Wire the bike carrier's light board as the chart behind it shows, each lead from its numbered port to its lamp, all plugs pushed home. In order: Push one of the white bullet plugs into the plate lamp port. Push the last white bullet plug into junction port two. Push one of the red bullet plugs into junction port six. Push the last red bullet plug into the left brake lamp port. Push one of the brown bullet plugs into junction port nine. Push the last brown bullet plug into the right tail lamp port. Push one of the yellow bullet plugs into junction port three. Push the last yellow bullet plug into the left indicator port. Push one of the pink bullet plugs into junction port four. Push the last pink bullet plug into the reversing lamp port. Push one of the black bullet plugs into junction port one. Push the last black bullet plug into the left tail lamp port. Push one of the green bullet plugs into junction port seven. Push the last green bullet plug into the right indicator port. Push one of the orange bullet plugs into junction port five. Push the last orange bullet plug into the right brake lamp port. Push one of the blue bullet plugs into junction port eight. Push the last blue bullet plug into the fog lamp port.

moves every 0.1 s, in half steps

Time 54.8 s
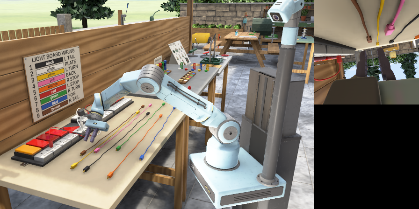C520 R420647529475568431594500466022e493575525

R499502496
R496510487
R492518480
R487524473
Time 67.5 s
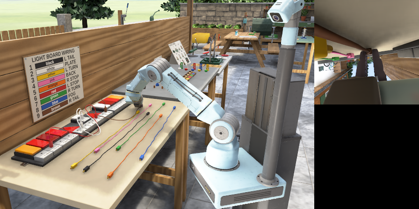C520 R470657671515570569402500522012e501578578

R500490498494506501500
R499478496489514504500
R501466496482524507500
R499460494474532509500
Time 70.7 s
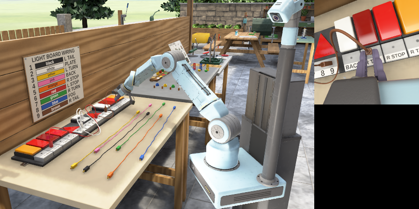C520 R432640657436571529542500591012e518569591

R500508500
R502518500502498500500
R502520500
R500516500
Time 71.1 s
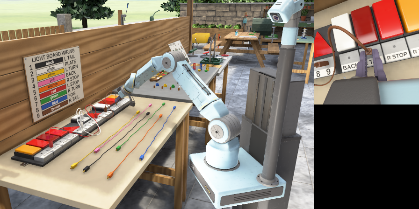C520 R433643657435570530541500591012e519570592

R500520500
R500526500
R500530500
R500530498
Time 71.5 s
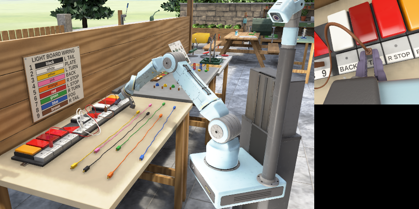C520 R433646657435569530541499591012e519571595

R500526500
R498522498
R498512498
R498502500
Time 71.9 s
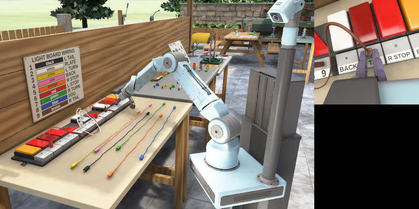C520 R433646657435569530541499591012e520572595

R498500500
hold
hold
R500500498500500500510
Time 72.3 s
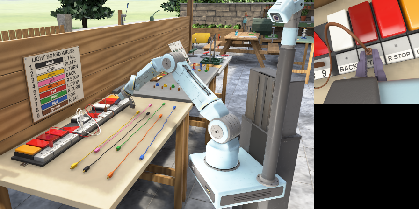C520 R433646657435570530541500591012e519572594

R500500498500500500507
hold
hold
R500498498
R503494494
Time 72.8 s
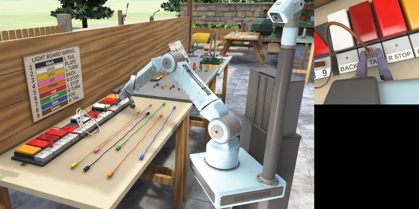C520 R433646657435570530541500591019e519571594

R508486491
R514480492
R522468490498498498500
R529456485497492493500
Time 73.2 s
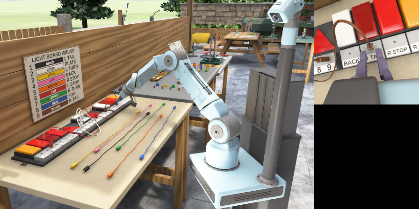C520 R436642655436571529541500591019e521567592

R530448481495482485500
R525454485491472474500
R521460486490466467503
R521462486491462464500
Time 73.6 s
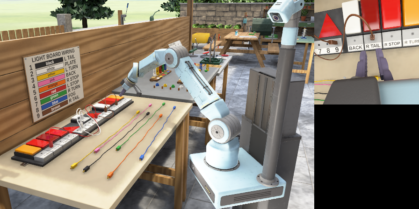C520 R441632651445582514523499597021e522564587

R526464483493462462500
R526470481496460460500
R529476475497460461500
R530486471501460462500
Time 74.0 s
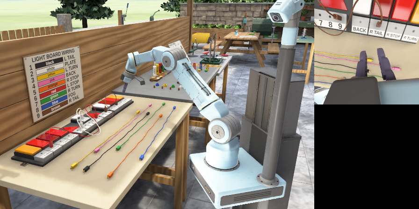C520 R448625647468595499494499600022e519567588

R533498468504460460500
R533508466508460461500
R531516467509460463500
R529518467513460464500e477494461
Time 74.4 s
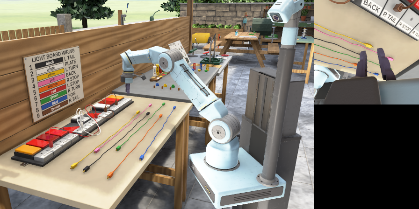C520 R455626640497600500465499594022e515567584

R529520469515460464500e478490455
R529520469517462467500
R529522475521462467500
R525524476524460470500
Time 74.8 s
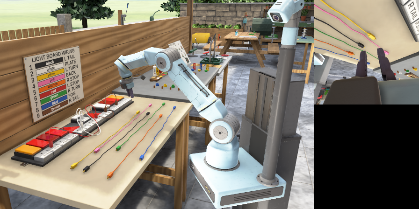C520 R461631634520597516439500580022e511564574

R523528478526460470500
R521530486526462472500
R516534493527462475500
R512536500531462479500
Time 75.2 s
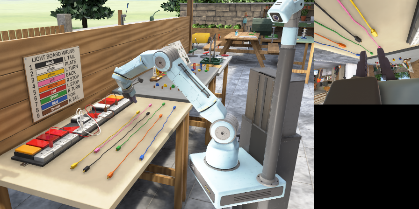C520 R466637631530585543419500558022e509562564

R509538508532462482500
R506540513532462482500
R501538515527468487500
R500530510520478492500
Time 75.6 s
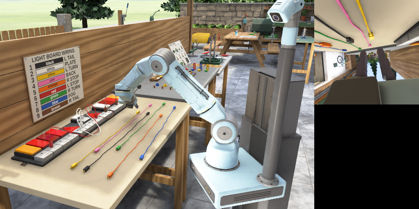C520 R467646633525569568406500534022e504564555

R503520507511488496500
R500508502504494499500
hold
hold
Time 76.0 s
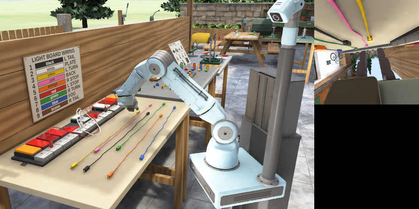C520 R467648634522565573404500528022e502565553

hold
R502506509
R505514517500502500500
R509522528
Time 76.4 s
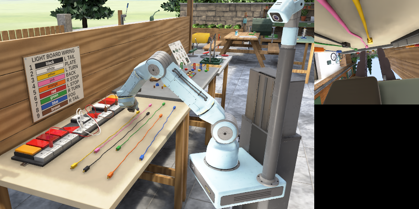C520 R467651637522565573404500529022e502566554

R510524533500502500500
R510524531
R508522524
R507514518
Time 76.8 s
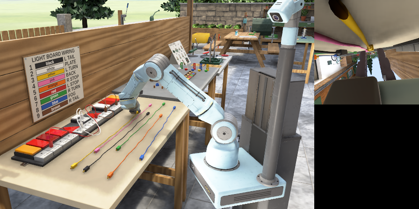C520 R469655643523565573405500530022e499570559

R504508511500500500478
R499504506
R493502503
hold
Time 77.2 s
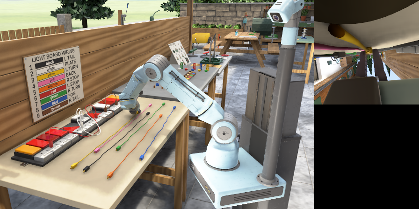C520 R469656644523565573405500530012e499571560

hold
hold
hold
hold
R500486498498504502500
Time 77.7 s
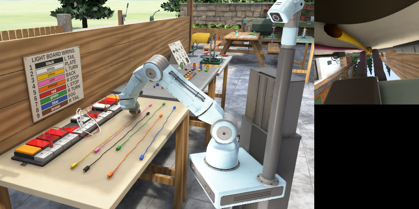C520 R469656644523565572405500530012e499571560

R499470496493508503500
R494452489484518507500
R486444479476526510500
R476446465471532515500
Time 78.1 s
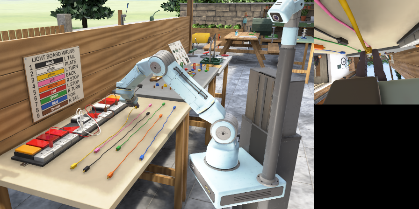C520 R467645640529575559410500544012e504566563

R465452452470536519500
R456462444470538519500
R453466440471538521500
R449470437473538525500
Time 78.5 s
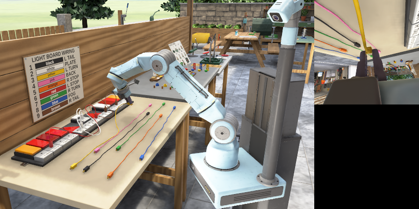C520 R458636628529590532426500567012e506566566

R449474439475536526500
R447478439476536528500
R443478436478538530500
R443478436480538531500
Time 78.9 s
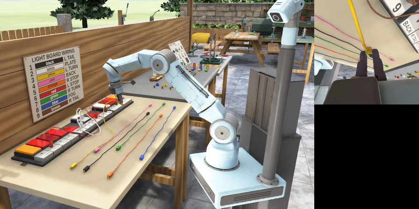C520 R446631614514599509447500585012e506566567

R443484440484538531500
R441486437485538534500
R441486437487538534500
R441490439491536535500
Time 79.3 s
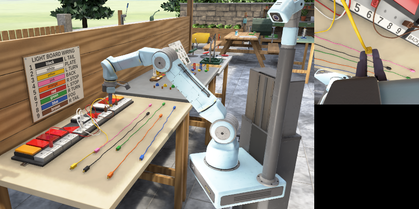C520 R433628600490599497474500596012e508563564

R441494439493536537500
R440496441495536536500
R440500443499538536500
R442504444501538537500
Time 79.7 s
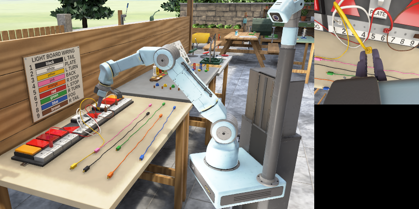C520 R420628587463593501501500600012e510558556

R443508448503538537500
R443520456507536536500
R450534466508534532500
R459544480507528528500
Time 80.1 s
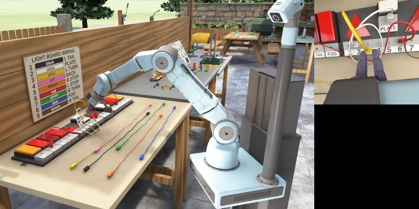C520 R409633578443581516527500596012e508558545

R471548492506520520500
R484538501504510509500
R491524502
hold
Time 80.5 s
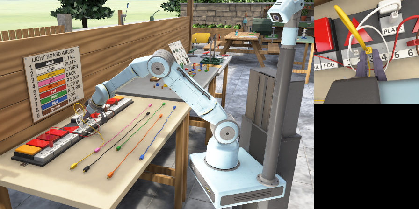C520 R406640578439577522534500594012e503563541

hold
hold
hold
R500510500502500502500
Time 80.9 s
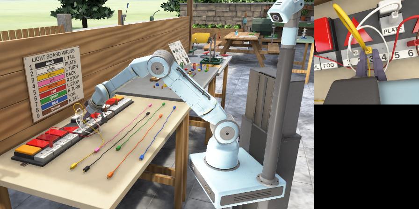C520 R405640578439576522533500594012e503563541

R500520500
R500522500500500502500
R502520500
R502520500
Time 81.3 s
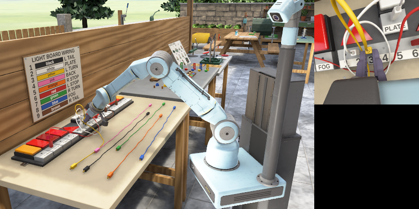C520 R406645578438575522533500594012e502564542

R500524500
R500528500
R500530500
R500524500
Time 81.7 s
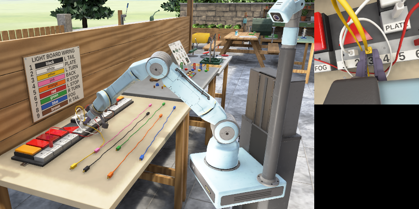C520 R406647578437574522533500594012e501565543

hold
R500512500
R500502500
R500500500
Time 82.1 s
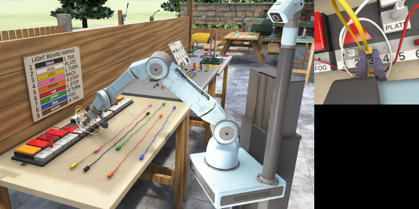C520 R406647578438575522533500594012e502565543

hold
hold
R500500498500500500510
R500500498500500500507
hold
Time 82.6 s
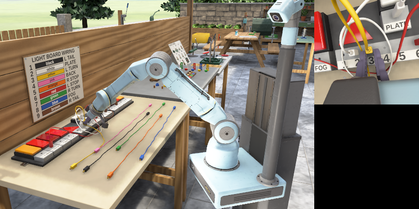C520 R406647578438575522533501594019e502565543

hold
R500496498
R503492494
R507486493
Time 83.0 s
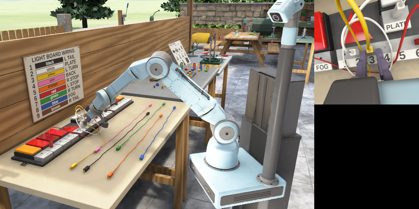C520 R406646577438575522533501594019e502564542

R511480494
R520468492498502498500
R529450489497508493500
R535438488494516487500
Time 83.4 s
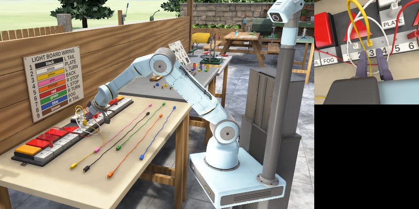C520 R410639575440577522536501593019e507559538

R533438488490524478500
R530442483485530471503
R526446470481536470500
R521462455479538469500
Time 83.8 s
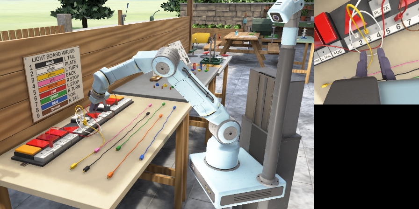C520 R417626571461589524555501584022e509559527

R516478440478538469500
R511494433475536471500
R508506428472536474500
R503514423470538476500
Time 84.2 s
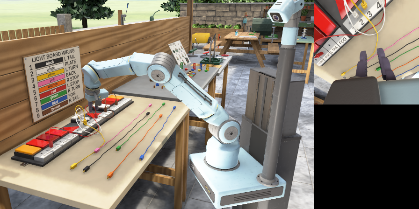C520 R420623558486598514576501565022e503564523

R501518421470538478500
R501520423467538479500
R501518423465536481500
R499518422464536485500
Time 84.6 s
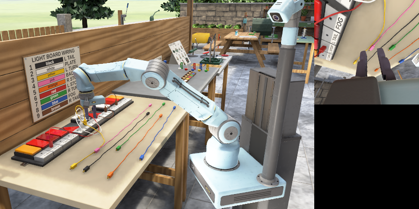C520 R421627541503600493591500542022e498571523

R497518420464538487500
R497518422463538491500e492512490
R497520424463536493500e497506485
R495520424460536496500e503500484
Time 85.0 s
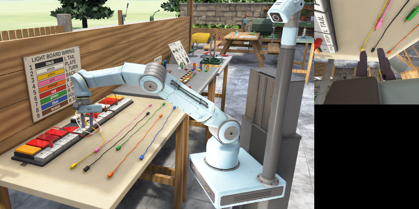C520 R421631524505594465599500515022e496573521

R494522425462538499500
R493528431463536501500
R492534437463536503500
R490544447464536505500
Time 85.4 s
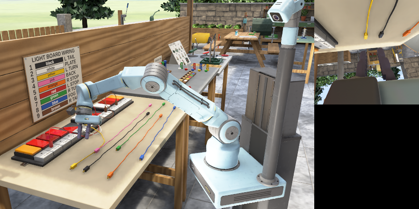C520 R419636509492580440599500487022e498572516

R489550461468534508500
R491552472474526509500
R492542486482516507500
R497526493491510502500
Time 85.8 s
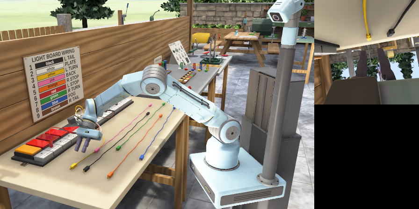C520 R417647502476566429595500468022e497574514

hold
R500502498
hold
hold
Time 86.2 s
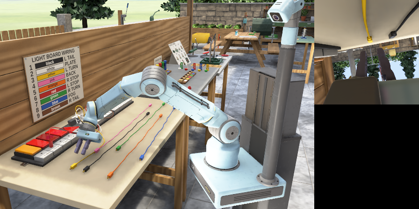C520 R417648502474565428594500466022e497575514

R498506491
R493516482
R491524474
R490526469
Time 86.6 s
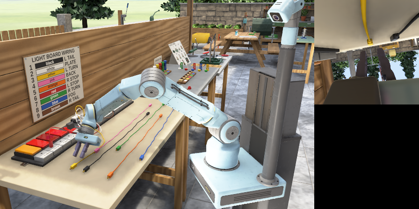C520 R416651499475565428594500466022e495577512

R490524469
R489524473
R491516482500500502500
R498510489500500502478
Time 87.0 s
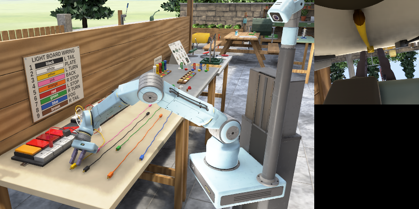C520 R414656493474565428594500466022e494581509

R503502496
R504500499
hold
R502500498
